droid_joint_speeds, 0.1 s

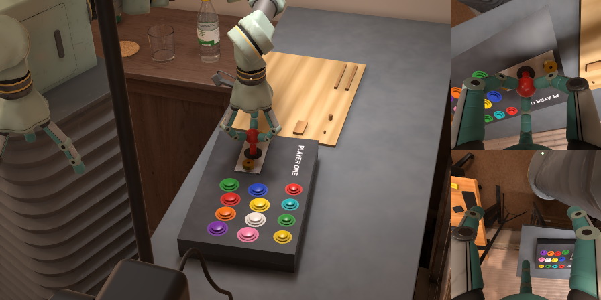R joints 103 42 -72 138 -106 124 146, 305 -169 274, 0 0 -100, 0 100 0, 142, tips 0 -82 147, 71 41 147, -71 41 147. L joints 81 60 -84 122 -130 111 151, 407 289 108, -1 0 -100, -57 82 0, 28, tips 0 22 133, 19 -11 133, -20 -11 133. Torso joints 410. Base. Camera 1208 -625 1022, -55 57 -61, 74 67 -5

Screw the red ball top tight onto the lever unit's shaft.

[0.00, 0.00, 0.00, 0.00, 0.00, 0.00, 0.00, 0.00, 0.000, 0.000, 0.000, 0.000, 0.000, 0.000, 0.000, 0.000, 0.000, 0.11, 0.00, -0.18, 0.00, 0.07, -0.15, -1.35, 0.81, 0.000, -0.020, -0.008, 0.005, -0.009, -0.012, -0.004, -0.003, -0.011, 0.000, 0.000, 0.000, 0.00]
